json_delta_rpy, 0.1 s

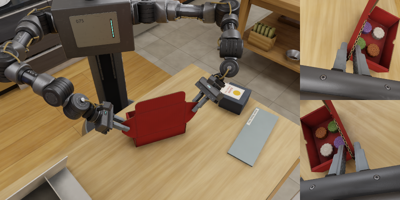R 619 84 162, 4 76 -65, 99 -9 -4, 17. L 575 366 161, 27 -71 -65, -92 -39 5, 13. Base. Camera 1230 106 938, -68 9 -73, 16 99 -3

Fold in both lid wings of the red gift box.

{"right": {"position": {"x": -3.4, "y": 1.3, "z": -0.1}, "rotation": {"roll": -0.2, "pitch": 0.1, "yaw": -5.2}, "grip": 0.00}, "left": {"position": {"x": -3.2, "y": -2.4, "z": -0.2}, "rotation": {"roll": 0.2, "pitch": 0.0, "yaw": 5.3}, "grip": 0.00}}
